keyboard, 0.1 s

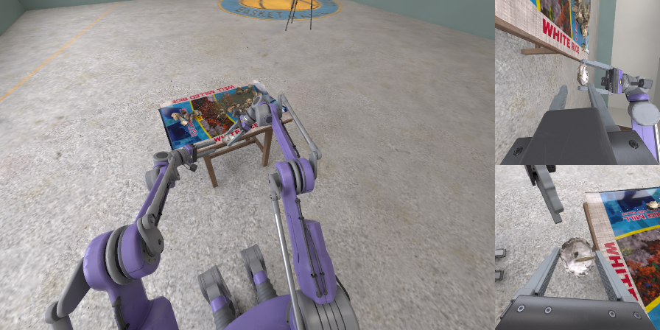R -97 625 621, -67 72 -15, -21 1 98, 65. L -169 613 556, 70 31 64, 20 -95 24, 38. Camera 722, 0 81 59, 100 0 0

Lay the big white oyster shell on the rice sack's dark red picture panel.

R> x10 L> d7 f2 w7
